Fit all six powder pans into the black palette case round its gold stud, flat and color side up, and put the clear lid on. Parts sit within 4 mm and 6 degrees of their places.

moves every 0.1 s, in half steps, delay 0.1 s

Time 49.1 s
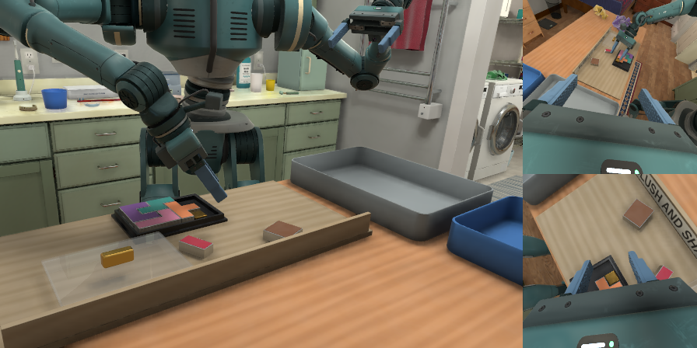C519 R482570424553583516528501404065e387495441 L546506488446552434422498563110e576528579

R549500478499538498500
R549500478501540497500e553466492
R550500480501540497500
R549498478499540498500
R550500480499540498500e572464501
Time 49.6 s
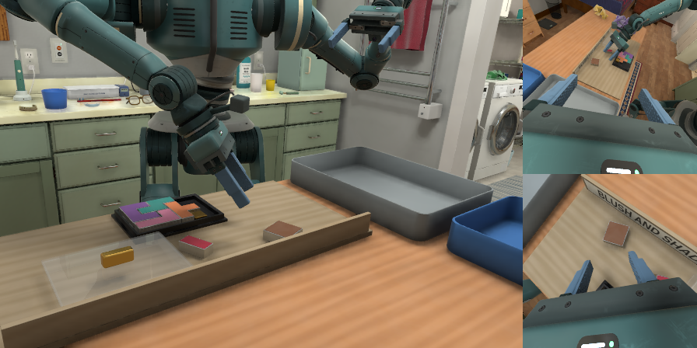C519 R495570419556583497493501400065e400488439 L546506487446552434422498563110e576528579

R550500480499540498500e563484503
R548504481502540499500e554508503
R545512478502538499500e550518504
R541518480500536500500
R533516486499528498500
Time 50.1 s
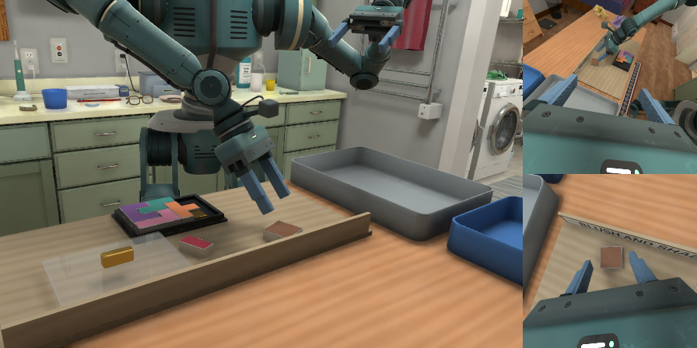C519 R508571413552582477459500409065e416485440 L546506488446552434422498563110e575528579

R522510490499518498500
R508506494499510498500
hold
hold
hold
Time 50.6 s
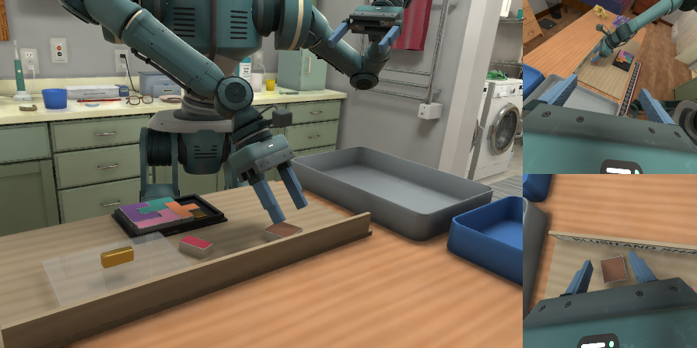C519 R513574411549581468446500416065e423488441 L546506488446552434422498563110e575528579

hold
R500516500499500503500
R500530500500500504500
R501536502
R500532500
R498524501
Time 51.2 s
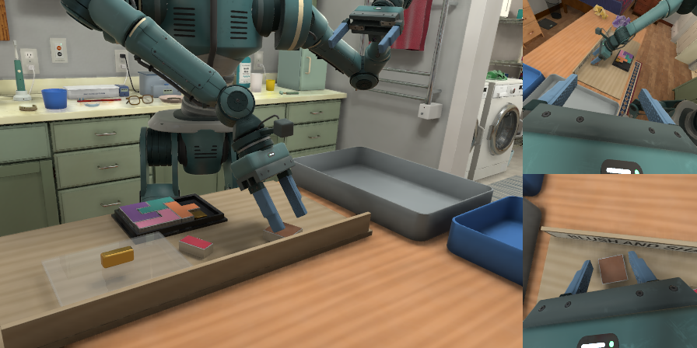C519 R513578411547582468446499416065e424492441 L546506488446552434422498563110e575528579

R498514501500500500480
R500506500
hold
R502500499
hold
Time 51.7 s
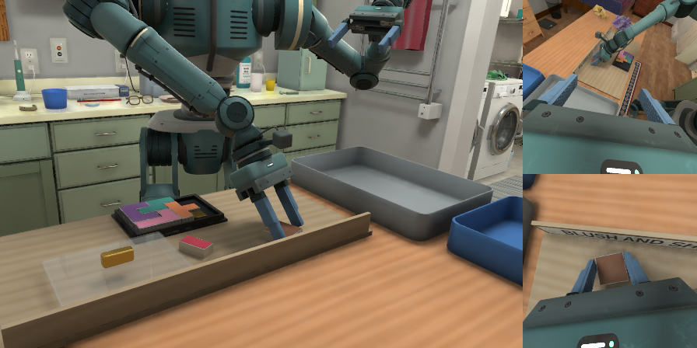C519 R513582411547582468446499416050e425494441 L546506488446552434422498563110e575528579

hold
R500500500500500500494
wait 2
R500490500
R498478501
R493458505500494500500
R485448511500488500500
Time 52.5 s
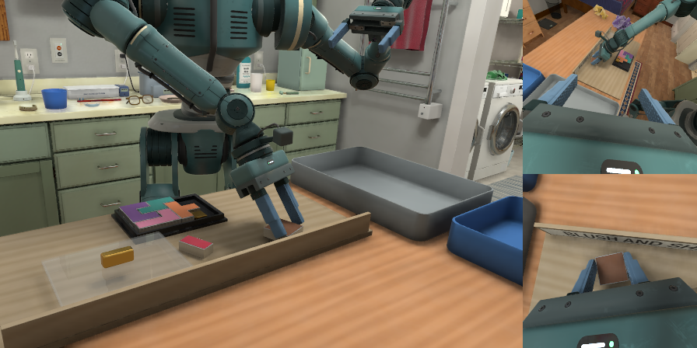C519 R513580411547582468446499416049e424493441 L546506487446552434422498563110e575528579

R471452519500478500500
R462468528500468500500
R455484531500462500500
R451496533500462500500
R451500533500462500500
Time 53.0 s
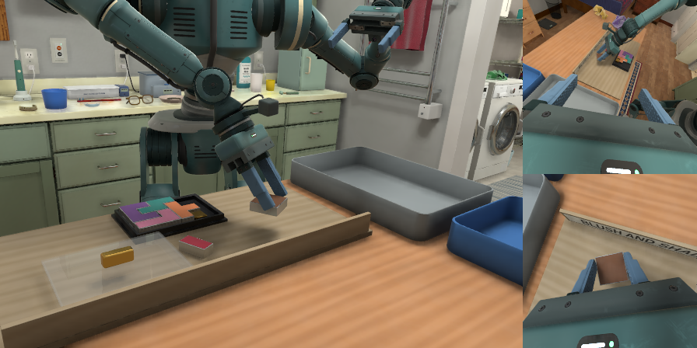C519 R505570416553582480466499406049e412484439 L546506488446552434422498563110e575528579

R451500533500460500500
R451500533500460500500
R449502533500460500500
R450502535498460501500
R450500535498460501500
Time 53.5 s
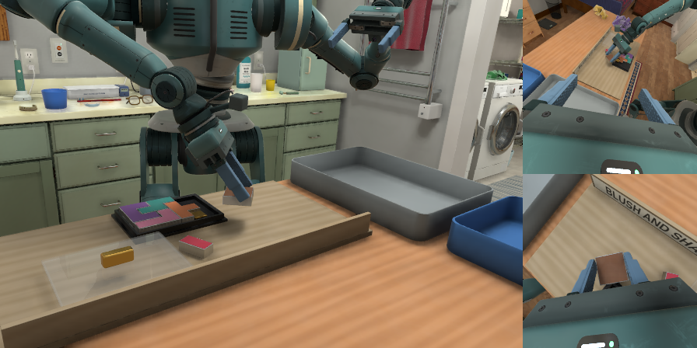C519 R492570425557582500500500400049e395488439 L546506487446552434422498563110e575528579

R449500533500460500500
R449500533500458500500
R449502533500458500500
R449504533500460500500
R451512533500462500500
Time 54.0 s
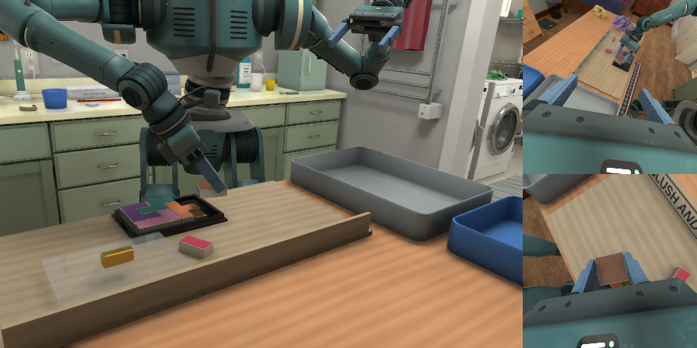C519 R478570434553582520536499407049e382495443 L546506487446552434422498563110e575528579

R455520531498464501500
R466518522500474500500
R478514514500482500500
R488508507
hold
